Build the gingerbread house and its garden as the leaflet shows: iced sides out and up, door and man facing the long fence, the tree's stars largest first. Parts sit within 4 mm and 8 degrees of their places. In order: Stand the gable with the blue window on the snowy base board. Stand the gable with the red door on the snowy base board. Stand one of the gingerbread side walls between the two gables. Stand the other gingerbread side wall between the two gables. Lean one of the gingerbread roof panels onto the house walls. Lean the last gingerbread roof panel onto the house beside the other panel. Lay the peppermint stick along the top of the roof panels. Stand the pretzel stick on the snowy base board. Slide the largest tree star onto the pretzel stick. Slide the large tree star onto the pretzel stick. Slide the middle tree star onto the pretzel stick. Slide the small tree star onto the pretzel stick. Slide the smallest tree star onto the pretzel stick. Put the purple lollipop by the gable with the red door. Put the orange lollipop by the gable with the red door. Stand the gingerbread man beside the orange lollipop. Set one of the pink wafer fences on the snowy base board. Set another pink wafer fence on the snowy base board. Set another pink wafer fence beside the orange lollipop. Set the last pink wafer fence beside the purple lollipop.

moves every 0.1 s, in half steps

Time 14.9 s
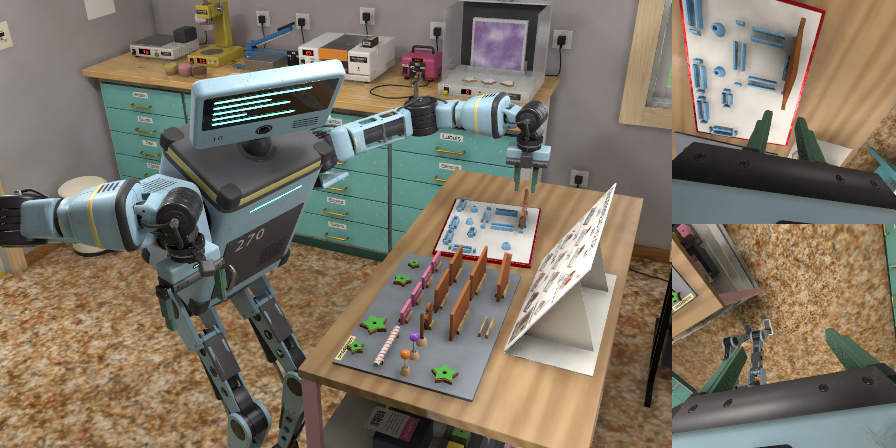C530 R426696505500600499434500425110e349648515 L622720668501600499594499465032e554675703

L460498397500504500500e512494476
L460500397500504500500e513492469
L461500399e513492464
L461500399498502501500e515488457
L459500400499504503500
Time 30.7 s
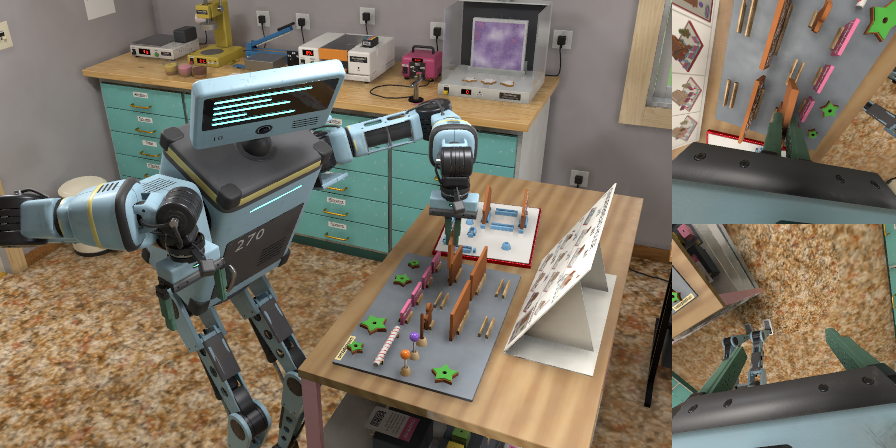C530 R426696505500600499434500425110e349648515 L564718604500600500403500524007e560668680

L555476588502464499500
L556484589500464500500
L557488587500464500500e479508569
L557490587502464499500
L556490589502466499500
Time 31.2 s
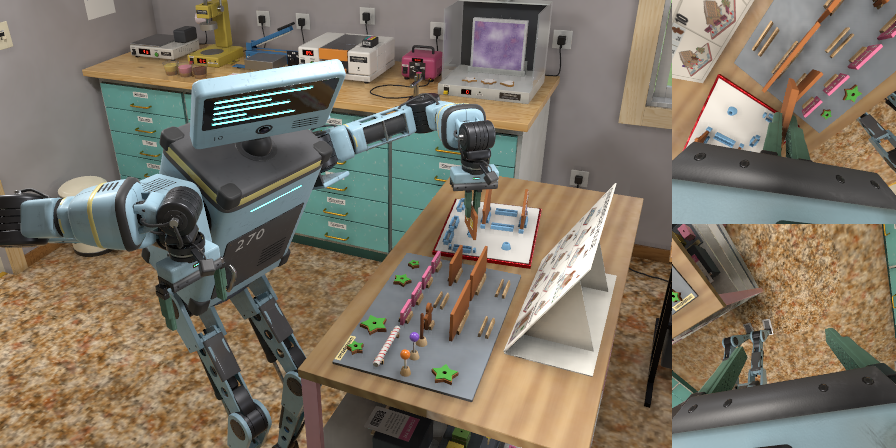C530 R426696505501600499434500425110e349648515 L579713628499600500401499490007e555671700

L558490589502464499500
L558490589502464499500
L555488588502464499500
L558488589501464497500
L558490589501464497500
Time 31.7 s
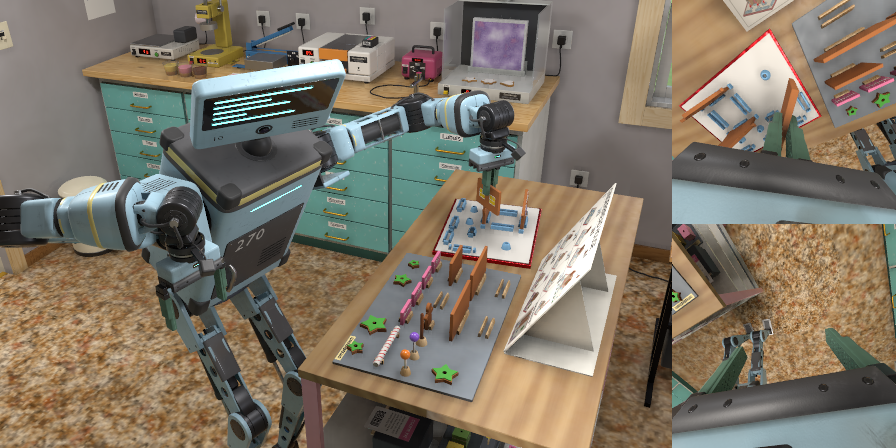C530 R426696505501600499434500425110e349648515 L595711653499600500410499456007e550675711

L555490588502466499500
L554490586500466500500
L553492582500466500500e492496507
L547496572501472497500e497490503
L538500556501478497500e500494500
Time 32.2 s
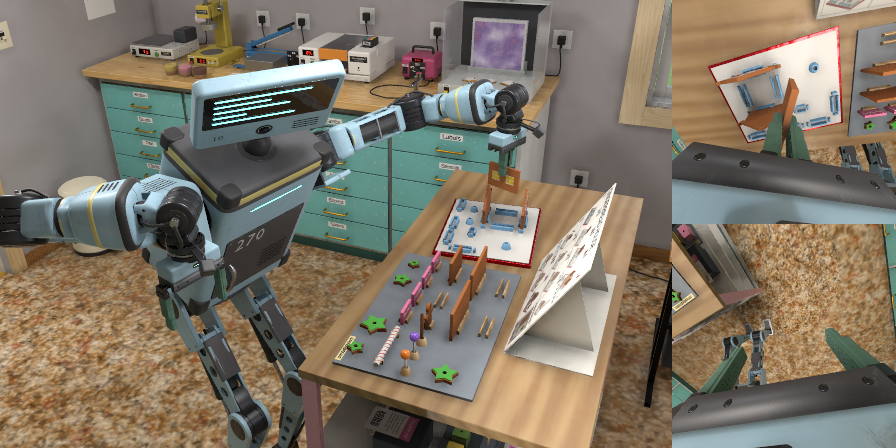C530 R426696505500600499434500425110e349648515 L610709676499600499428499431007e548676715

L526510537502484499500e500504500
L515516522502490499500
L506512510
L501506502
hold
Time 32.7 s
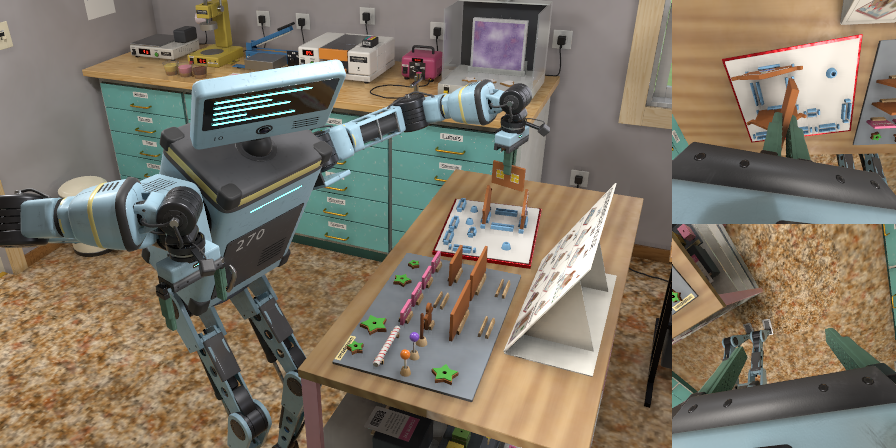C530 R426696505500600499434500425110e349648515 L614711681500600500434500425007e548676715

hold
hold
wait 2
L498510501498500501500
L497524503
L497548503
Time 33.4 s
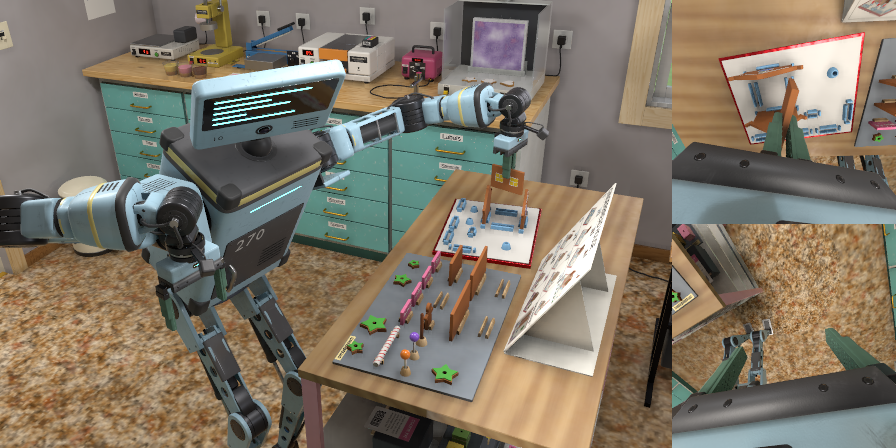C530 R426696505500600499434500425110e349648515 L613715682499600499434499425007e547677716

L500568500498498501500
L498572494498490501500
L496566491499480498500
L495550489499470498500
L495536487500466500500
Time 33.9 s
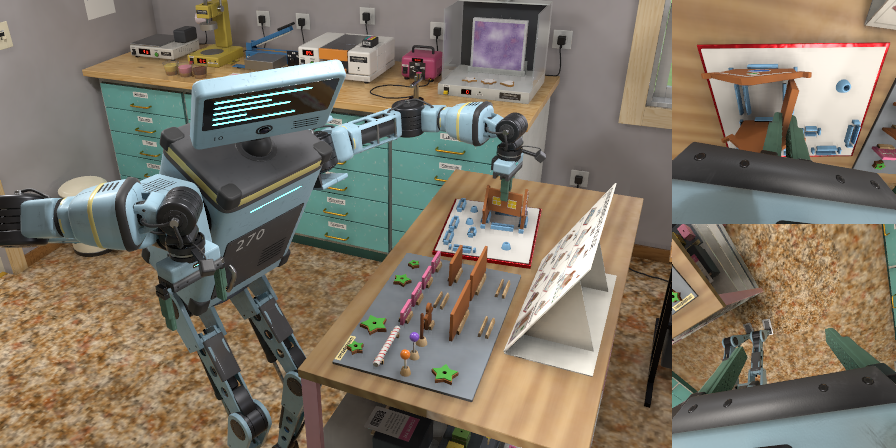C530 R426696505500600499434500425110e349648515 L613732680500600499449499414007e546681718

L495526489500468500500
L497522488500474500500
L497516493500482500500
L498510494500488500500
L499506498500492500500
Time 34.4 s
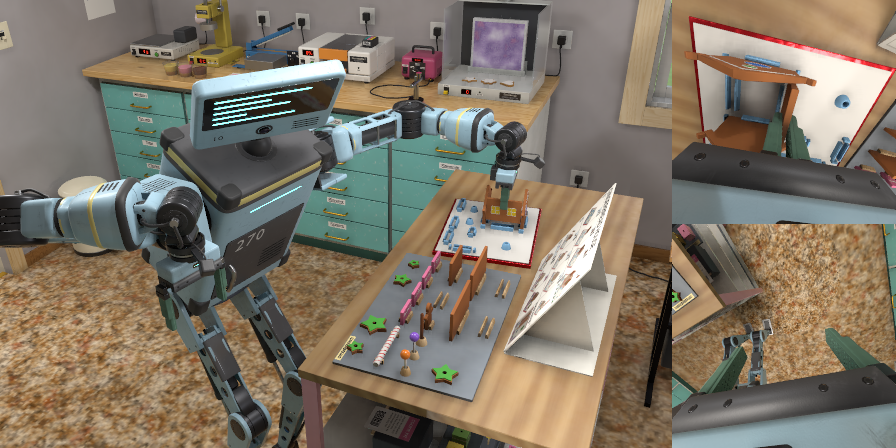C530 R426696505500600499434500425110e349648515 L612737677500600499466499406007e546682718

hold
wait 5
L500502500
L500506500
L501510502
L501510502
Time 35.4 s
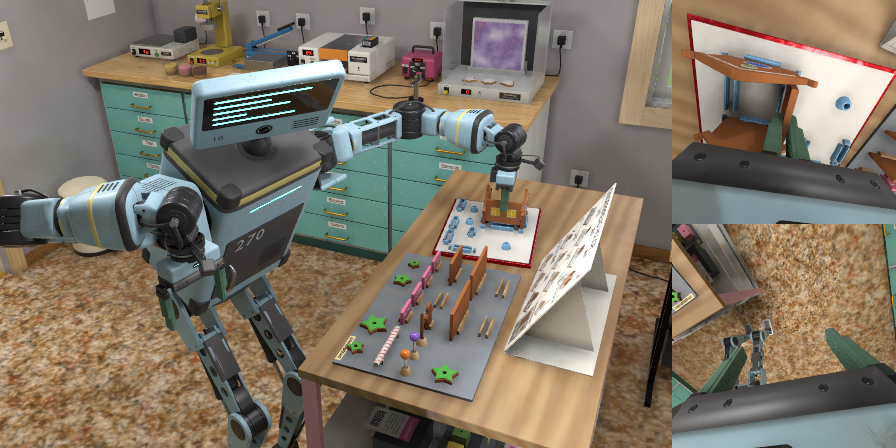C530 R426696505500600499434500425110e349648515 L612739678500600499467499406007e546683718

L500510500
L500510500
L500510500
L500510500
L500512500
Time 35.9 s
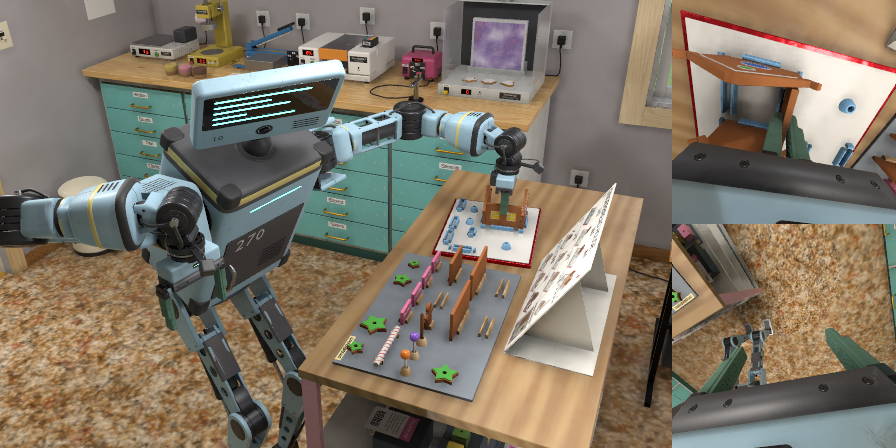C530 R426696505500600499434500425110e349648515 L612741678500600499467499406007e546683718

L500512500
L500508500
hold
hold
hold
L500500500501498502515
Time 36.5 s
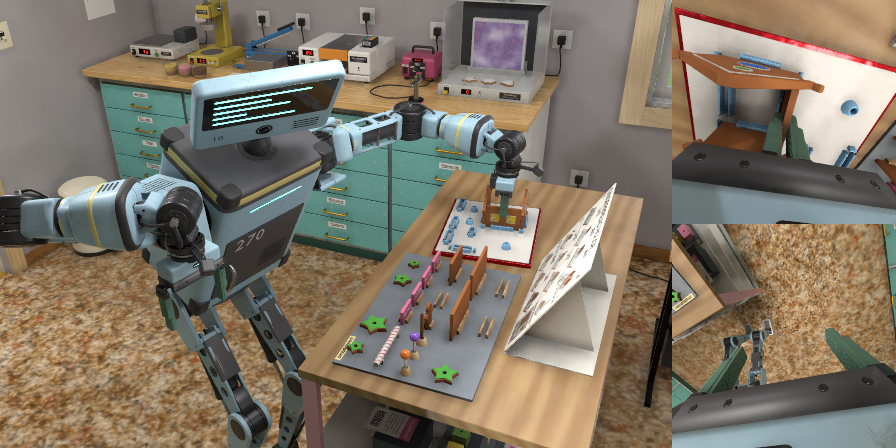C530 R426696505500600499434500425110e349648515 L612743678499600499467499406007e546683718

L500500500501498502513
L500500500500500500500
hold
hold
hold
L500490500
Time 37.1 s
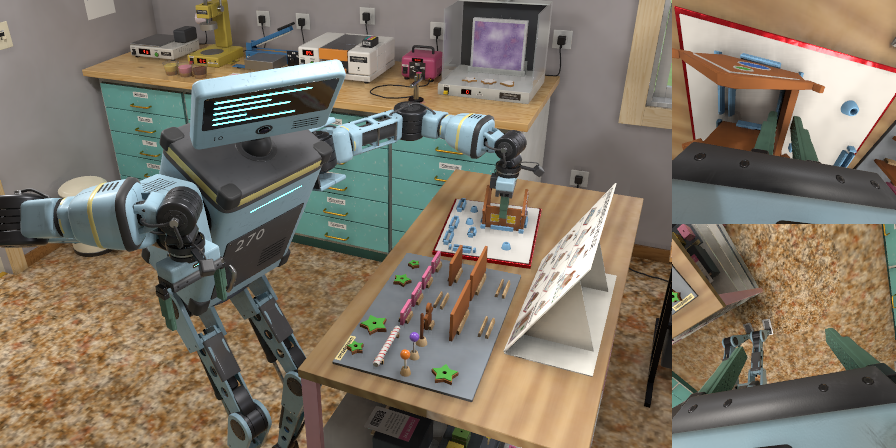C530 R426696505500600499434500425110e349648515 L612743678499600499467499405020e546683717

L500480500
L500470500
L498460496500498500512
L487456479500486500500
L471458460500470500500
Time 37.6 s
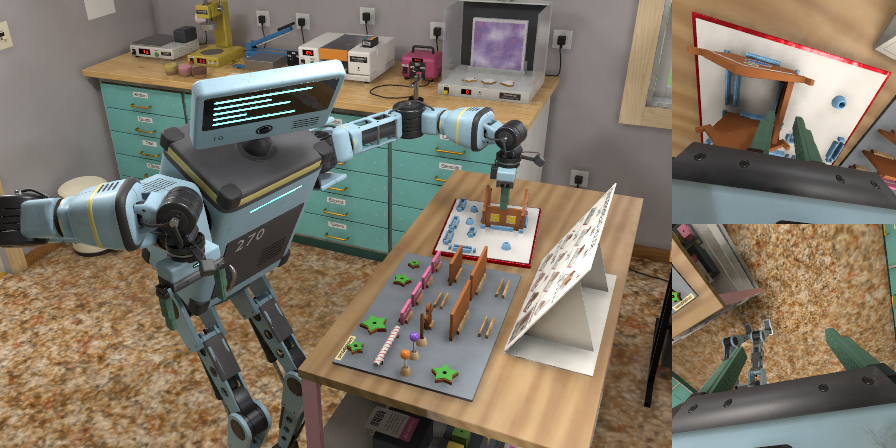C530 R426696505500600499434500425110e349648515 L611734676499600499472499404033e546682718

L453472439500454500500e501490502
L444488421500444500500e505490496
L439496415500440500500e509492490
L437500415501440502500e513494484
L438500417500438500500e515492479
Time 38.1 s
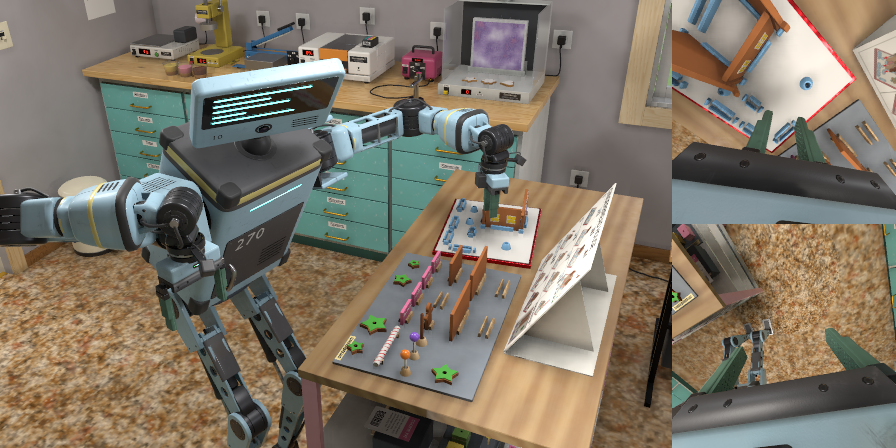C530 R426696505500600499434500425110e349647515 L596730655500600499522499403032e548680715

L438500417500438500500e520490470
L438498417500438500500e522488465
L440498417500438500500e525486460
Re501500502 L441500418498440501500e524482453
L442502422498444501500
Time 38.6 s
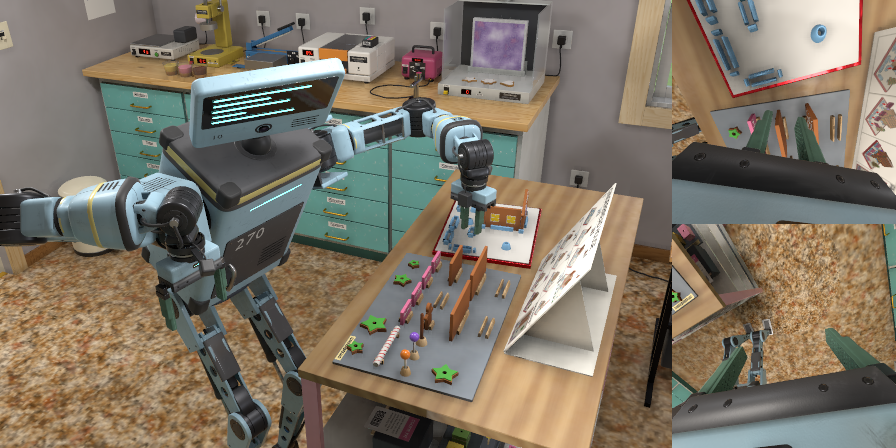C530 R426696505500600499434500425110e349647515 L579730632500600500572500431032e553676705

L449504434500450500500
L458508446501458502500
L474516463499472503500
L485518480498486501500
L493514492500494500500
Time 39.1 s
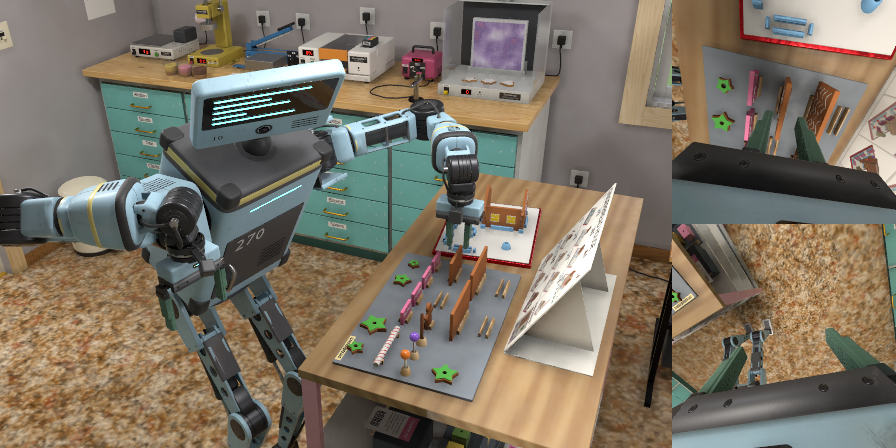C530 R426696505500600499434500425110e349647515 L569733620500600500591500458032e557675696

L498506496500498500500
hold
L501500502
hold
hold
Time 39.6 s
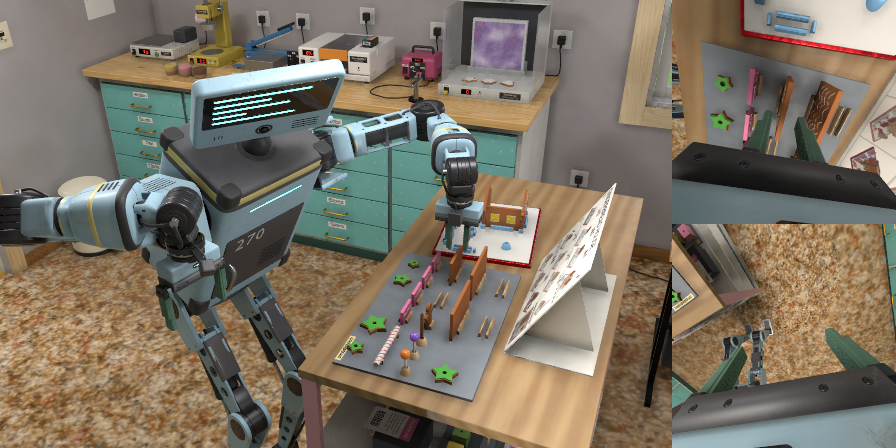C530 R426696505500600499434500425110e349647515 L569734619500600500591500459032e558675695

hold
L500508500
L498516501
L498530501
L498538501497500499500
L500538500
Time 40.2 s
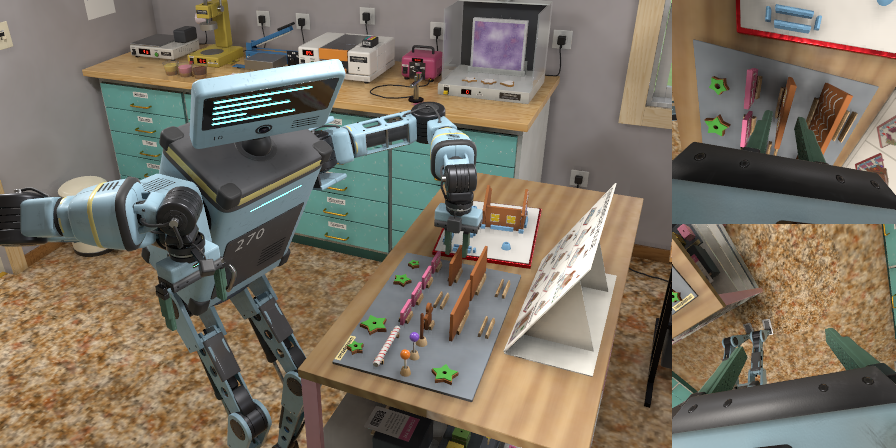C530 R426696505500600499434500425110e349647515 L569740619500600499591500459032e558677695

L500530500
L500518500e501498497
L500510500
hold
hold
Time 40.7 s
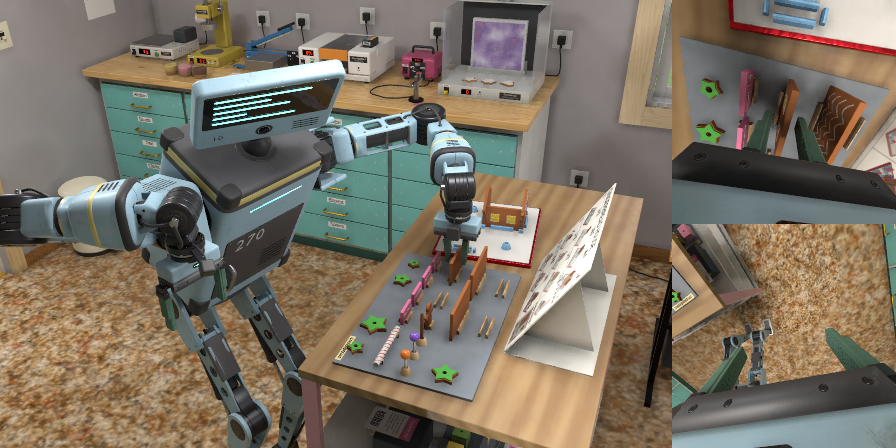C530 R426696505500600499434500425110e349647515 L569745619500600499591499459032e558678695

L500500500500500500468
hold
hold
hold
hold
hold
